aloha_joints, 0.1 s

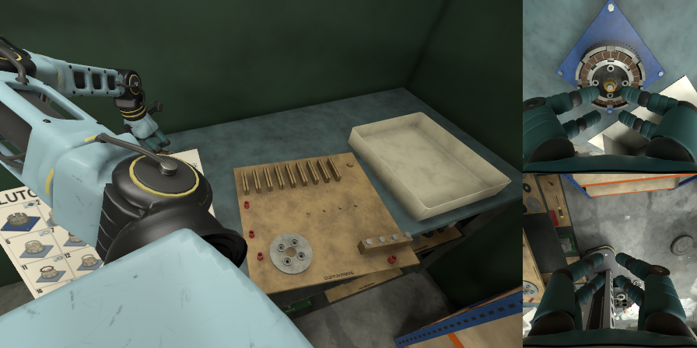R joints 92 64 -81 113 -85 100 -23, 434 -258 274, 0 0 -100, -30 -96 0, 15, tips 19 -16 131, 19 15 131, -19 16 131, -19 -16 131. L joints 60 126 -101 82 -66 59 -110, 93 703 125, -1 1 -100, 52 -85 -1, 23, tips 19 19 109, 19 -19 109, -19 -19 109, -19 19 109. Torso joints 743. Base. Head 58 49. Camera 92 68 640, 34 56 -75, 85 -52 0
[1.055, 2.190, -1.761, 1.438, -1.152, 1.027, -1.918, 0.20, 0.019, 0.019, 0.109, 0.019, -0.019, 0.109, -0.019, -0.019, 0.109, -0.019, 0.019, 0.109, 1.611, 1.110, -1.417, 1.968, -1.484, 1.737, -0.403, 0.13, 0.019, -0.016, 0.131, 0.019, 0.015, 0.131, -0.019, 0.016, 0.131, -0.019, -0.016, 0.131, 0.743, 0.000, 0.000, 0.000, 1.020, 0.850]

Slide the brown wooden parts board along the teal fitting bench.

[1.055, 2.190, -1.762, 1.438, -1.152, 1.028, -1.918, 0.55, 0.019, 0.046, 0.129, 0.019, -0.047, 0.130, -0.019, -0.047, 0.130, -0.019, 0.048, 0.130, 1.611, 1.110, -1.418, 1.968, -1.484, 1.737, -0.404, 0.13, 0.019, -0.016, 0.130, 0.019, 0.015, 0.131, -0.019, 0.016, 0.131, -0.019, -0.015, 0.130, 0.743, 0.000, 0.000, 0.000, 1.019, 0.850]
